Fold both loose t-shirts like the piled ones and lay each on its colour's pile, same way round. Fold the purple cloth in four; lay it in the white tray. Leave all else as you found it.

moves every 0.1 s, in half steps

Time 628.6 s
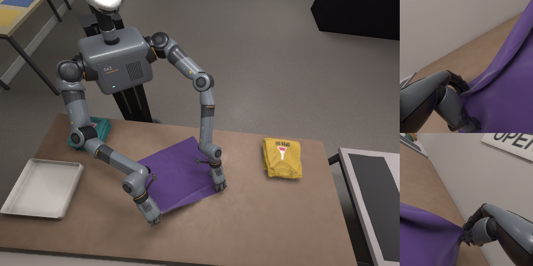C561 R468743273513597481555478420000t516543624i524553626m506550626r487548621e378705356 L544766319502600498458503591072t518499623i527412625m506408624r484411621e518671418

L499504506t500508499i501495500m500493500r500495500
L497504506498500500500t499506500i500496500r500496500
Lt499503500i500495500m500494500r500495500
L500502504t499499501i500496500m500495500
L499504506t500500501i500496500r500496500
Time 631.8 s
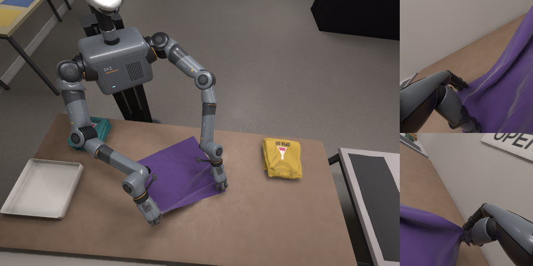C561 R469743272512597481555478420000t516543624i524553626m506550626r487548621e378705356 L545763320502600497458503591083t517502624i528404626m506401624r483402621e520669419

L509498493t500497499i500501498m500505500
L507500495t500496500i500502499m500505500r500504500
L507500495t500495500i500505500m500505500r500504500
L507500493i499506500m500505500r500504500e489498487
L507500493t500495500i499506500m500505500r500504500e489498487
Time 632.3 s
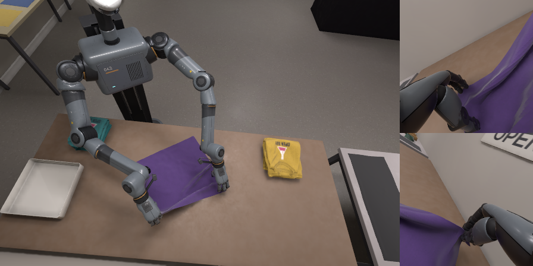C561 R469743273512597481555478420000t516543624i524553626m506550626r487548621e378705356 L547762318502600497458503591071t517496624i528408625m506409624r483409621e518669417

L507500493t500496500i499505500m500505500r500504500e489500489
L509500493t500496500i500502500m500501500r501506500
L507498493t500487500i499507500m500504500r501506500
L507500495t499497500i500505500m500504500r500503500
L509500495t499496500i499505500m500505500r500505500
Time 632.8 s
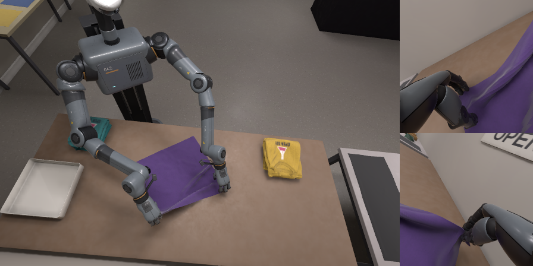C561 R468743272512597481555478420000t516543624i524553626m506550626r487548621e378705356 L549762316502600497458503591055t517487624i527416625m506415624r484416621e515670414

L507502495t500498500i500505500m500505500r500505500
L505502493i500505500m500505500r500505500
L507500493t500497500i500505500m500505500r500505500
L507502493t500497500i500505500m500505500r500505500
L507506493t500496500i500505500m500505500r500505500
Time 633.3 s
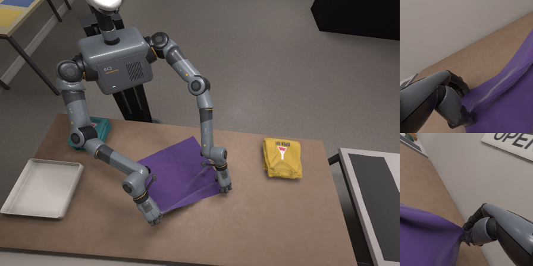C561 R469743272512597481555478420000t516543624i524553626m506550626r487548621e378705356 L551762314502600497458504591043t517483624i526424625m506423624r485424621e512673412

L507508495t500496500i500505500m500505500r500505500
L505510495t500496500m500504500
L502510496m500501500r500505500
L500512500t501489498i500506499m500503499r500505500
L502510500t500499500i500501500m500501500r500501500
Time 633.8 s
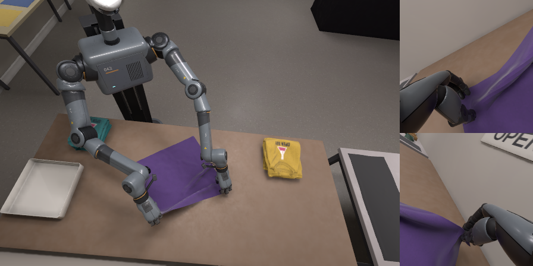C561 R469743272512597481555478420000t516543624i524553626m506550626r487548621e378705356 L552765313502600497458503591033t517479624i526429625m506428624r485430621e508678410

L500510500t500496499i500502500m500502500r500504500
Lt500496500i500502500m500502500
L500510502t500498500i500502500
Lt500499500r500502500
Lr500502500
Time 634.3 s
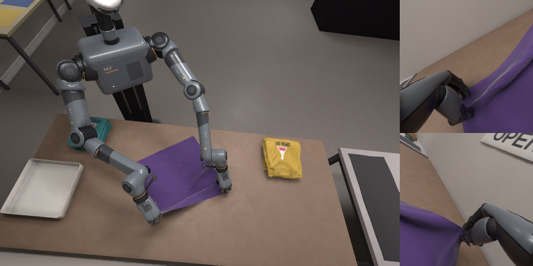C561 R468743273513597481555477420000t516543624i524553626m506550626r487548621e378705356 L552765313502600497458504591024t517473623i525433624m506431624r486435621e507679410

Lt500501500
L500502500i500499500r500499500
L500494502t500503501i500497501m500499501r500495500
L500492502t500506501i500495500m500496501r499491500
L498492504t500504501i500497500m500498500r499494500
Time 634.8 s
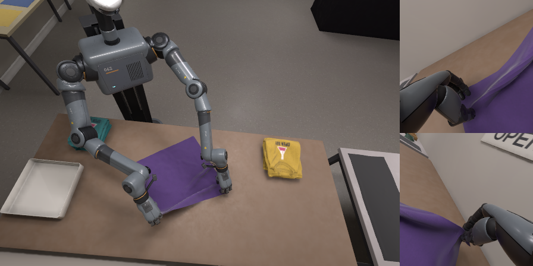C561 R469743272512597481555478420000t516543624i524553626m506550626r487548621e378705356 L552764313502600497458503591029t517476623i526430625m506430625r485431621e509677411

L495496505t500505500i500495500m500496500r499494500
L498500504m500497500
L500510502
L500514502
L500510502
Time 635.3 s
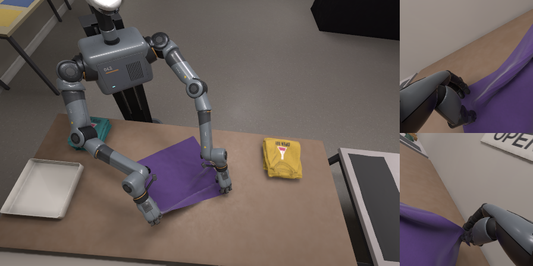C561 R468743273512597481555478420000t516543624i524553626m506550626r487548621e378705356 L551765314502600497458504591038t517481623i526425625m506426625r485425621e510676411

hold
hold
Lt500499501i500502500m500502500r500502500
Lt500496500i500503500m500501500r501506500
L498510502t500491499i500505499m500503499
Lt501490498i500506499m500503499r500505500
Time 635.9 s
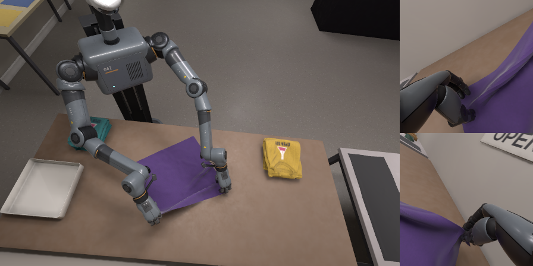C561 R468743273513597481555477420000t516543624i524553626m506550626r487548621e378705356 L551765314502600497458503591030t517475623i526430624m506428624r485431621e510677411

hold
Lt501492499i500505500m500503500r500503500
Lt500496500i500503500
Lt500499501r500502500
Lm500502501r500503500
Lt500503501
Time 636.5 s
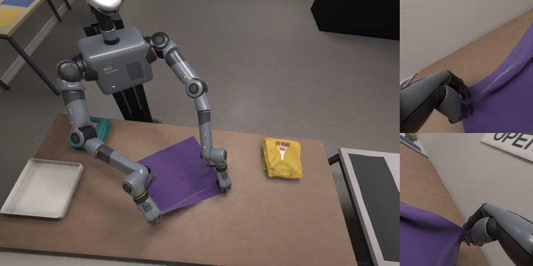C561 R468743273513597481555477420000t516543624i524553626m506550626r487548621e378705356 L551765314502600497458504591017t518467622i525435624m506432624r486436621e510677411

hold
Lt499505501i500498500r500499500
L498508504t499505501r500497500
Lt499505501r500497500
L498510504t499505501
L498510504t499506502i500500501
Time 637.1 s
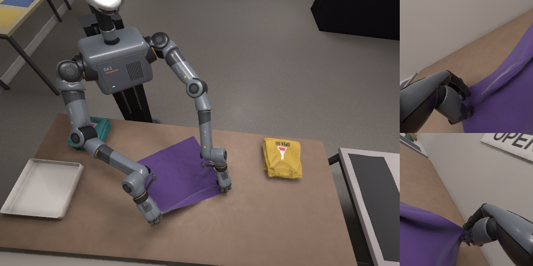C561 R468743273513597481555478420000t516543624i524553626m506550626r487548621e378705356 L551765314502600497458504591020t517469622i525433624m506433624r486434621e510676412

Lt500502501i500502500m500502500r500501500
Lt500496499r500504500e496498496
L500510504t501487497i499507498m500505499r500505500
Lt501485496i499508498m500505499
Lt501490497
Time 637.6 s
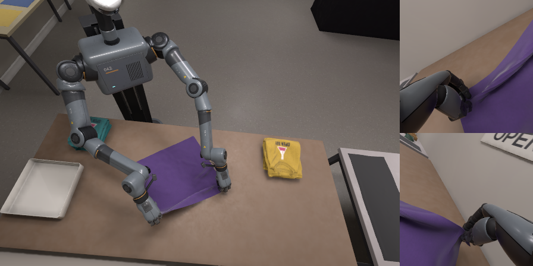C561 R468743273512597481555478420000t516543624i524553626m506550626r487548621e378705356 L551765314502600497458504591001t518457620i525440623m506439623r486438621e510675411

Lt500498500i500502500r500502500
Lt500503502i500499501r500503500
L498506504t500504502
Lm500500501r500502499
Lt500499500i500501500m500502501r500502500
